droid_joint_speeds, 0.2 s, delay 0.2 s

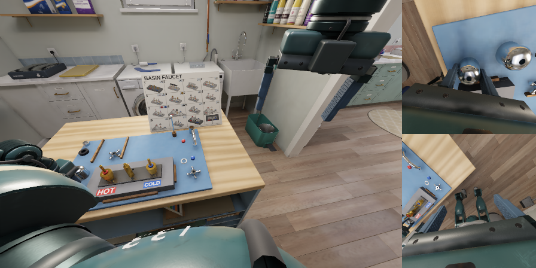R joints 128 25 -94 95 -55 99 -108, 388 -66 358, 0 0 -100, 0 -100 0, 110. L joints 44 124 -86 124 -88 48 -82, 165 514 35, 0 0 -100, 99 12 0, 47. Torso joints 416. Base. Camera 109 28 492, 71 25 -66, 33 -94 0

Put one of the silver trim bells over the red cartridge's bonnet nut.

[-0.01, 0.00, -0.01, 0.02, -0.01, -0.02, 0.01, 0.00, 0.22, 0.29, 0.29, 0.11, 0.32, 0.44, -0.20, 0.62, 0.008, 0.000, 0.000, 0.00]
